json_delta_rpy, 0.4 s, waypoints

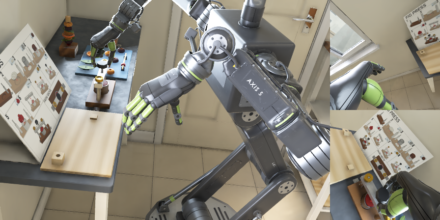R 435 -261 142, -1 -1 -100, 97 22 -1, 24, tips 14 20 124, 15 75 125, 7 43 75, -10 40 66, -21 39 60. L 407 358 325, 0 0 -100, -100 0 0, 96, tips 15 12 123, 21 -106 124, 4 -106 125, -13 -107 122, -28 -104 102. Base. Camera 613 987 806, -28 -78 -56, -96 26 13

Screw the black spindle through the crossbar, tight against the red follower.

{"right": {"position": {"x": -0.8, "y": -0.2, "z": 0.0}, "rotation": {"roll": 0.0, "pitch": -0.4, "yaw": -46.6}, "grip": 0.08, "thumb": {"thumb_x": 2.4, "thumb_y": 15.7, "thumb_z": -3.0}, "index": {"index_x": 2.2, "index_y": -20.0, "index_z": -4.2}, "middle": {"middle_x": 0.0, "middle_y": 0.0, "middle_z": -3.0}, "ring": {"ring_x": 0.0, "ring_y": 0.0, "ring_z": -3.0}, "little": {"little_x": 1.0, "little_y": 0.0, "little_z": -3.0}}, "left": {"position": {"x": 0.2, "y": -0.1, "z": 0.2}, "rotation": {"roll": -0.1, "pitch": 0.0, "yaw": 0.0}}, "base": {"forward": -0.1, "left": -0.1, "turn_left": 0.0}}
